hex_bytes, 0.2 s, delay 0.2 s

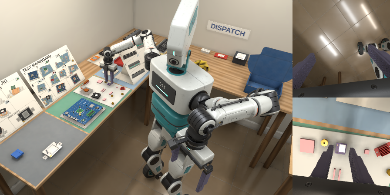R -231 1103 1503, 0 100 0, 89 0 -45, 38. L 181 731 471, 0 100 0, -54 0 84, 128. Base. Camera 1146, 3 64 77, 100 -5 0

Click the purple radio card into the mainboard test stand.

7FE802858800800800B42800800800800800800000800800800
